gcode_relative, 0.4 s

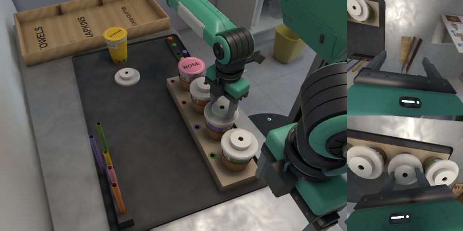R 447 105 907, 0 -1 -100, -31 95 0, 55. L 548 452 1096, 0 -1 -100, 1 100 -1, 99. Camera 764 569 1516, -23 -61 -76, -94 35 -1

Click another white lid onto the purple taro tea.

T1 G91 G1 X-0.6 Y-0.4 Z-15.7 A-0.1 B0.1 C0.0 S53.7
